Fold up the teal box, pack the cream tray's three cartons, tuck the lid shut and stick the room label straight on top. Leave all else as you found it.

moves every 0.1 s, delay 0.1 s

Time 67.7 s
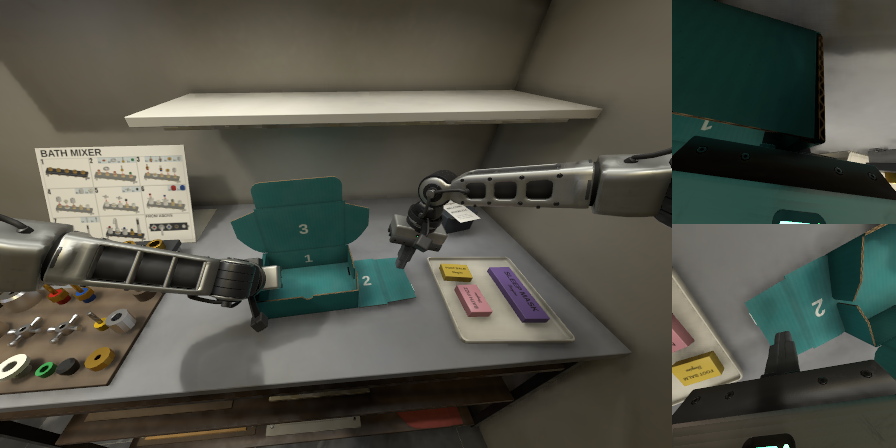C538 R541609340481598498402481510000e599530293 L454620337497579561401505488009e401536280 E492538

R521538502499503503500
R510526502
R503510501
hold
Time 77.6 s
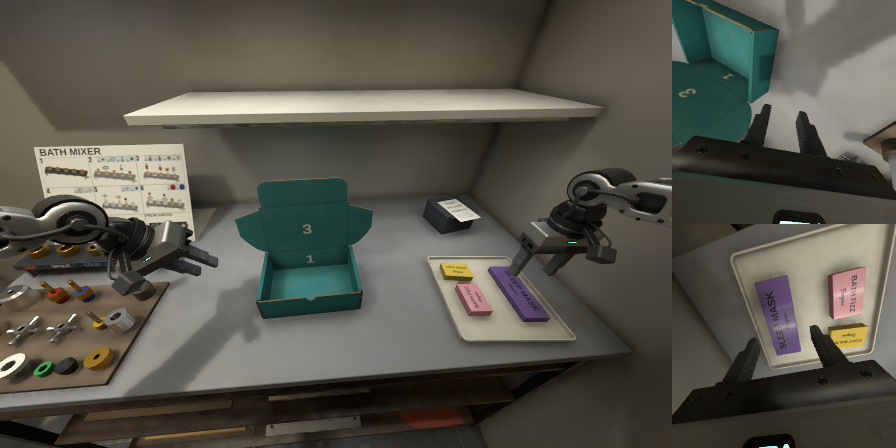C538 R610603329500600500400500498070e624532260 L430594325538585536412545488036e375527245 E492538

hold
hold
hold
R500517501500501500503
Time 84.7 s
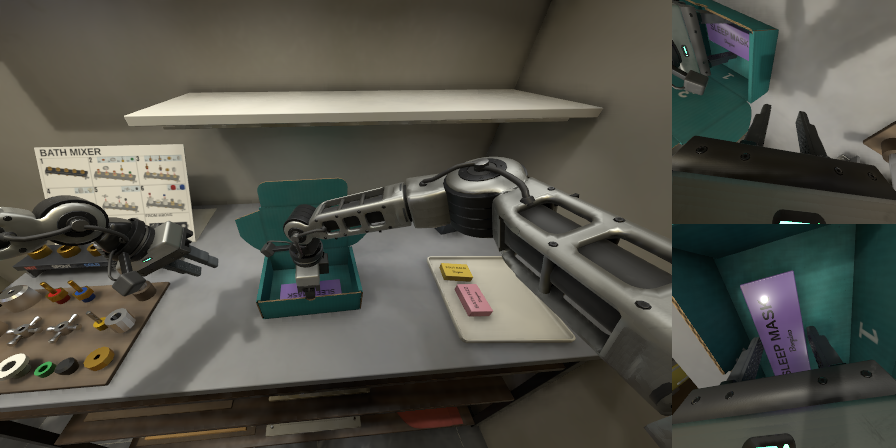C538 R483622329500600500489500599062e547539308 L430594325538585536412545487036e375527245 E492538

R500482500
R500464500
R500455500
R504459500500499500506
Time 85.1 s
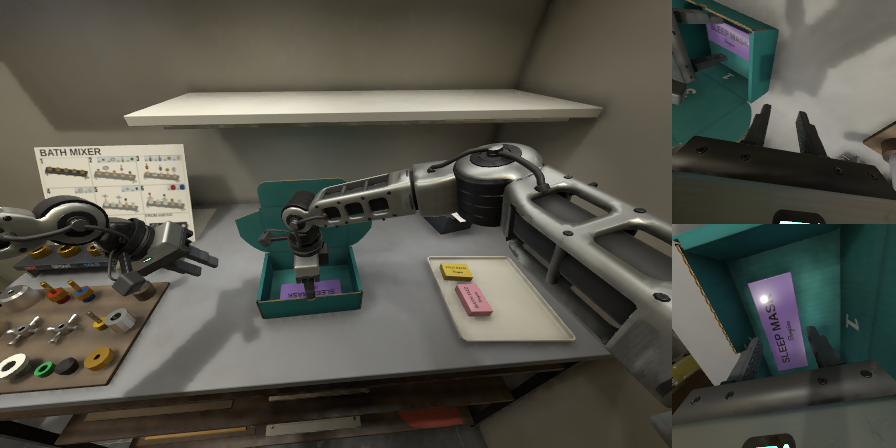C538 R483613329500600500489500599062e548535308 L430594325538585536412545488036e375527246 E492538

R522472501500494499500e522478499
R541487502500489498506
R551495503501486497500
R552496502501486497506
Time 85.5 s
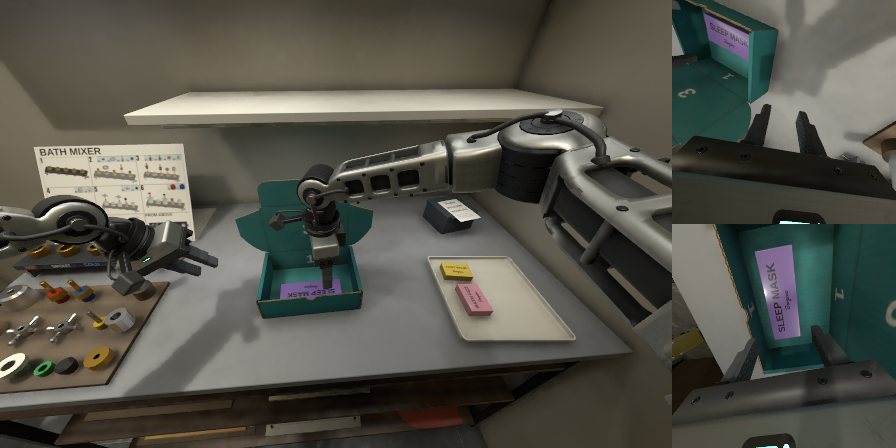C538 R495602329502600501478499598073e557526308 L430594325538585535412545488036e375527245 E492538

R551495502501486497500
R552495503500486497505
R552495504500486497500
R552496505501485497500
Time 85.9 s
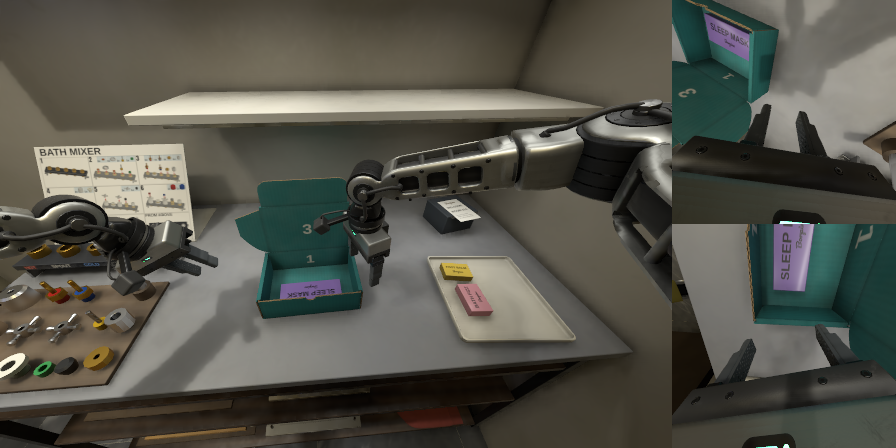C538 R517600331505600503458499591084e576524304 L430594325538585536412545488036e375527245 E492538

R551498509502480497500e537497482
R550499511503474496500e533495481
R549500513504471495500
R548500515504471495500
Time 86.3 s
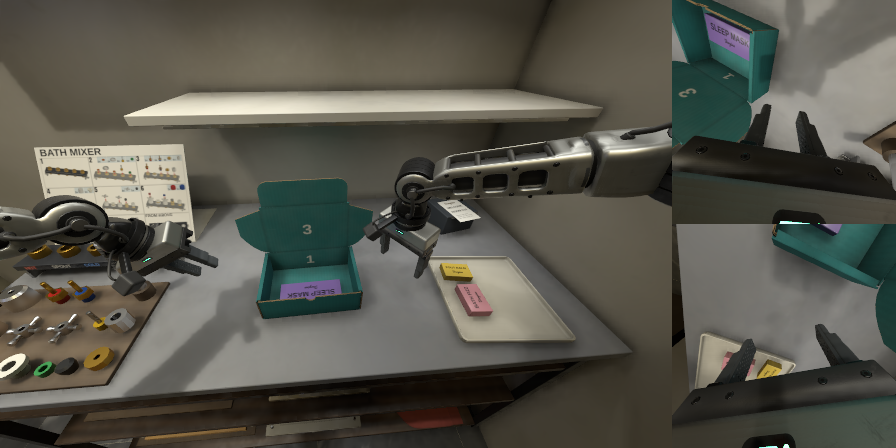C538 R539599334508599509431499573084e592522297 L430594325538585536412545488036e375527245 E492538

R549502516504472496500
R549502516504473497500
R549503515504475498500
R548504516504476498500
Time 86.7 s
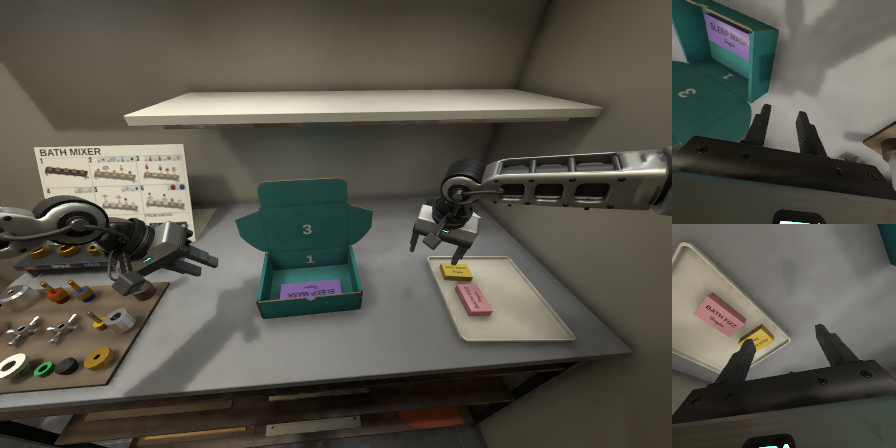C538 R559600341507598518408499540084e606524287 L430594325538585536412545488036e375527245 E492538

R548505515504477498500
R545505514504479498500
R528503509503487499500
R510501503
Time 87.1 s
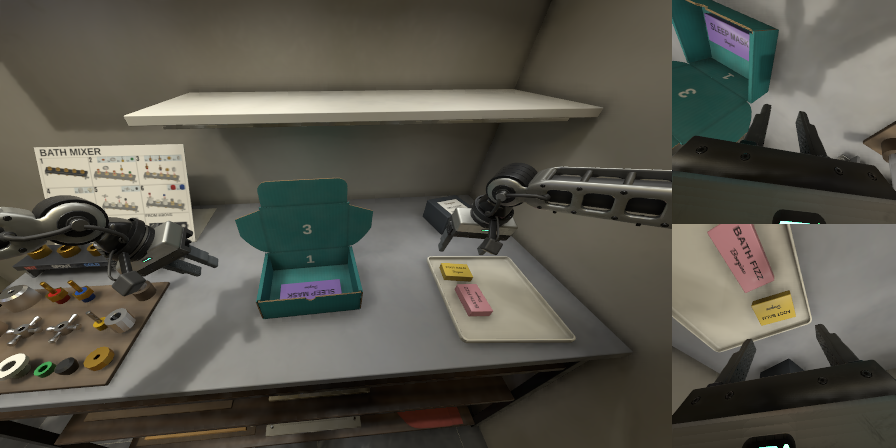C538 R579602347502597525400500510084e615528276 L430594325538585536412545488036e375527245 E492538

hold
R499500500
R499503500
R500517498500499500500e498501503
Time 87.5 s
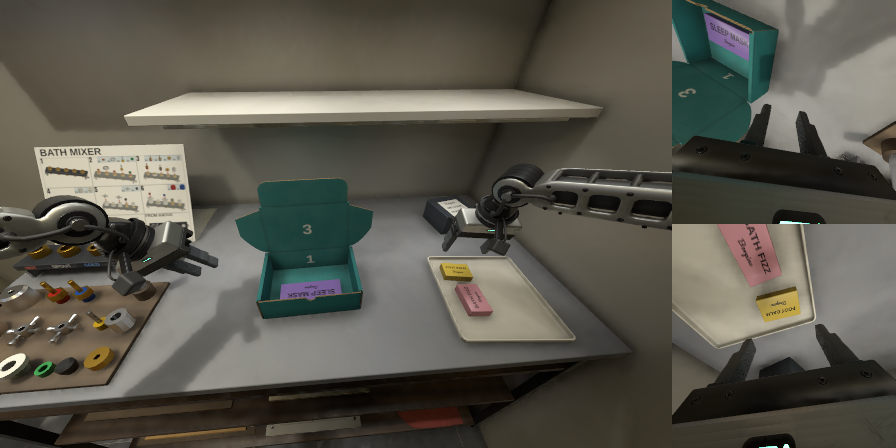C538 R580602348502597526400500508084e616529275 L430594325538585536412545487036e375527245 E492538

R502531495500498500500e498506504
R502534496e498509504
R501531497e497508505
R500526499
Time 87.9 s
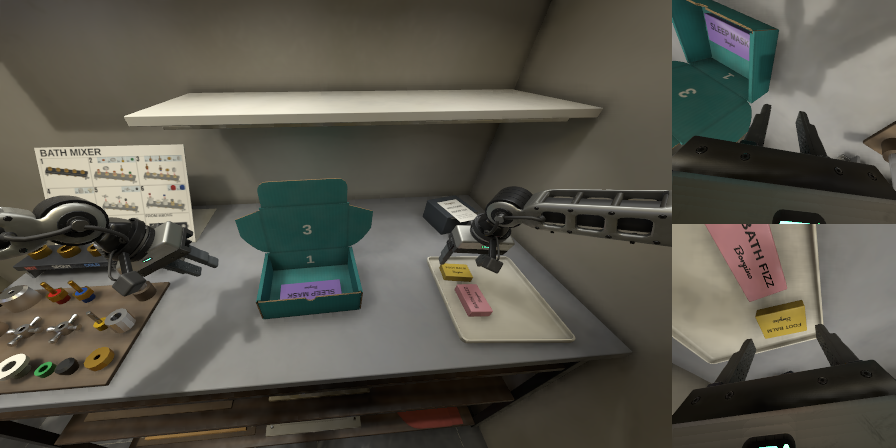C538 R580614346501597526400500506084e615531276 L430594325538585536412545488036e375527246 E492538

R500521500
R500513499
R500505499
hold
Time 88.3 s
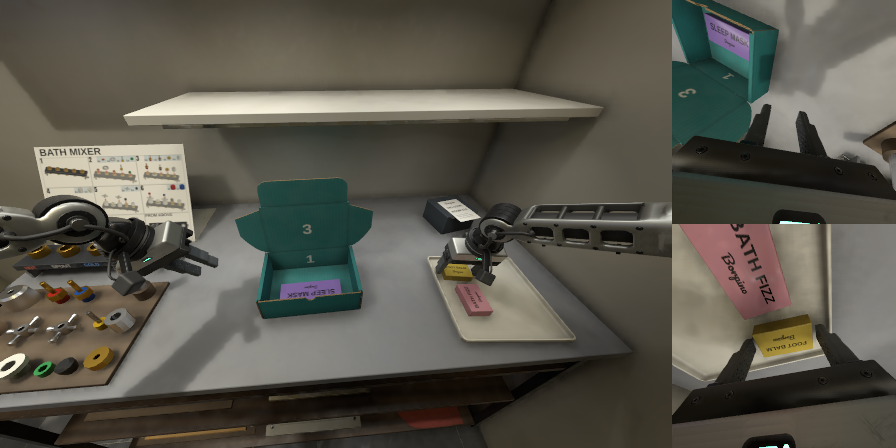C538 R580621346501597526400500506084e614533278 L430594325538585536412545487036e375527245 E492538

R500500500500499500497
hold
R500500500500500500497
R500500500500500500497
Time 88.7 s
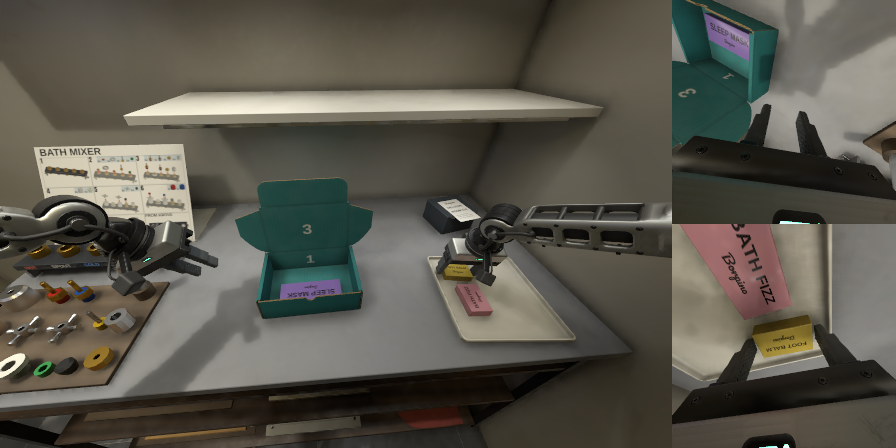C538 R580621346501597526400500506079e614533278 L430594325538585536412545487036e375527245 E492538

R500500500500500500497
R500500500500500500497
R500500500500500500497
R500500500500500500497
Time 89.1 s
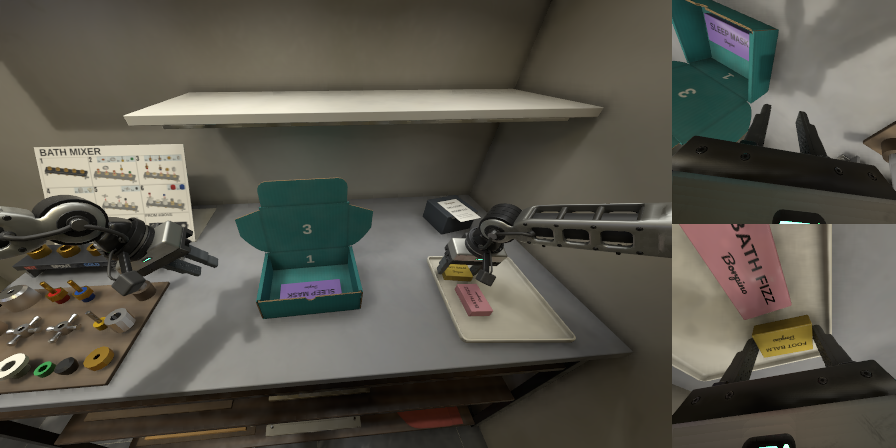C538 R580621346501597526400500506073e614533278 L430594325538585536412545487036e375527245 E492538

R500500500500500500497
R500500500500500500497
R500500500500500500497
hold
R500500500500500500497
hold
R500500500500500500497
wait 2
R499478500
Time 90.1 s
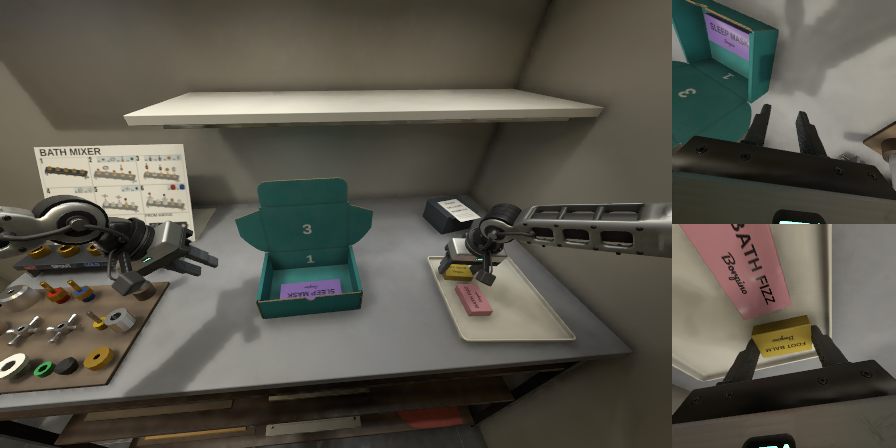C538 R580621346501597526400500506069e614533278 L430594325538585536412545487036e375527245 E492538

R495457499
R482453496500499500500
R467464492500498500500
R456475490500497500500
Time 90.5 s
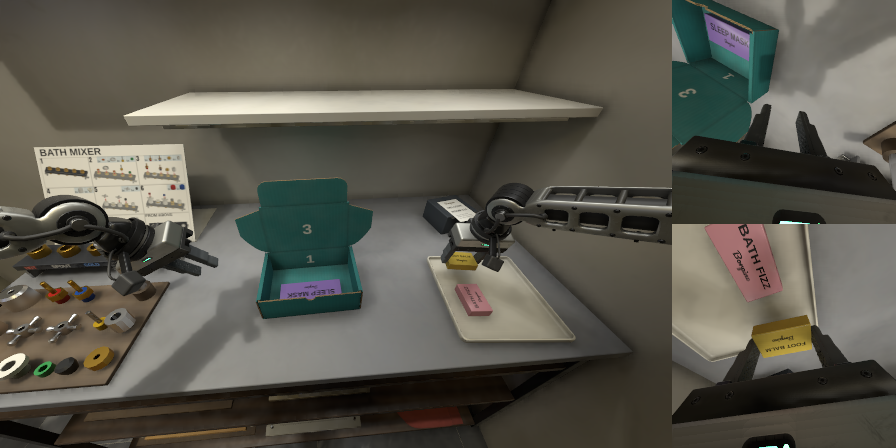C538 R577608345501597526400500505069e616530276 L430594325538585536412545488036e375527246 E492538

R452482489500496500500
R449486488500496500500
R448490488500496500500
R448494488500495500500e475490525
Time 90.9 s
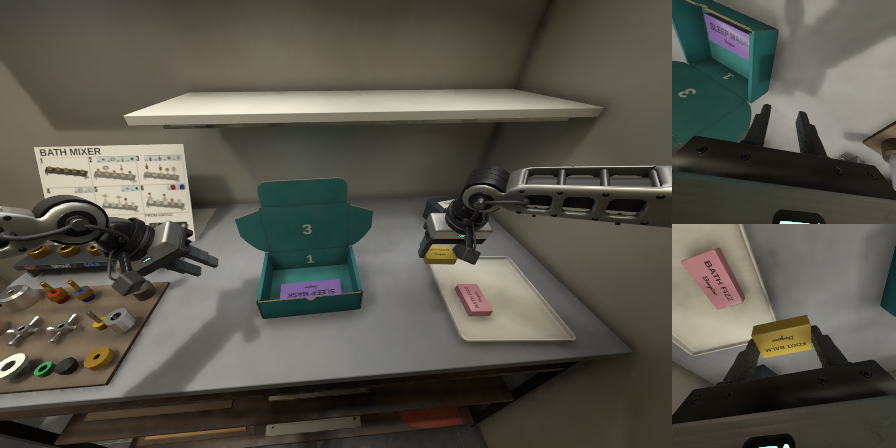C538 R557599340500596526400500500069e611527282 L430594325538585536412545487036e375527245 E492538

R448497488499495500500
R447499489499495500500
R447501492500496500500
R447502498500497501500
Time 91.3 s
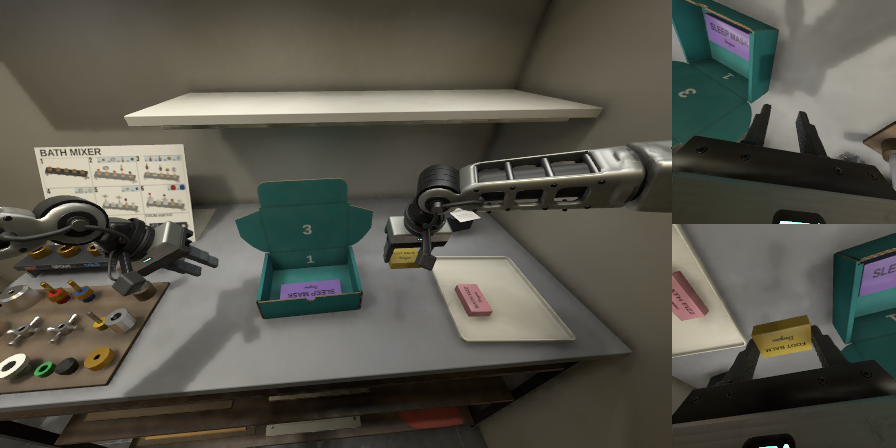C538 R535598335499597526400500493069e598524293 L430594325538585536412545487036e375527246 E492538

R447502503
R447502506e451500522
R447502508500499500500e451500518
R447503509
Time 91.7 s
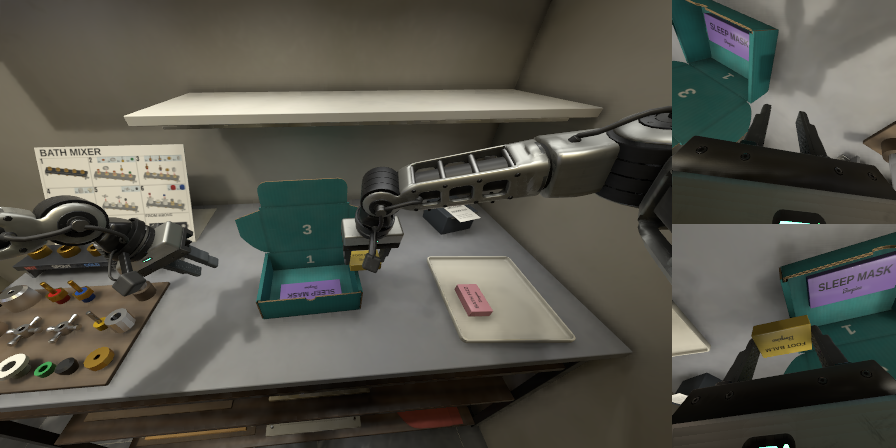C538 R512599336498597525400500491069e580524303 L430594325538585535411545487036e375527245 E492538

R448503509
R447502509501499501500
R447503508
R447503509
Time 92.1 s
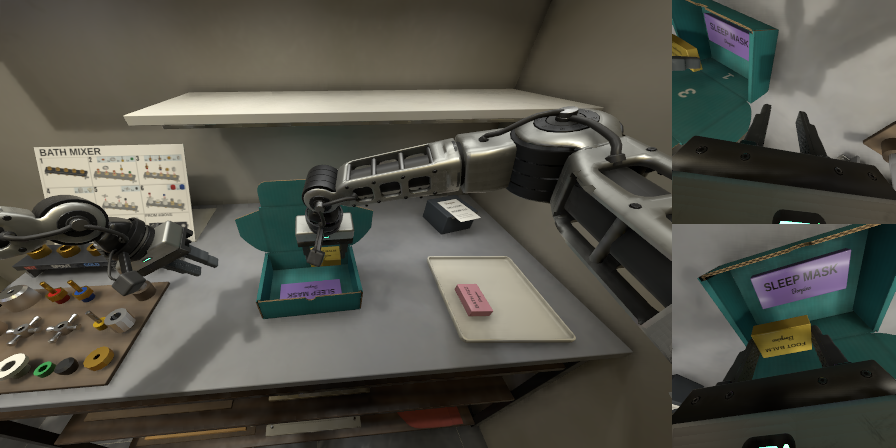C538 R490600339497597525401500489069e558526308 L430594325538585536412545487036e375527245 E492538

R451502509500499500500
R470501506
R490500502
hold
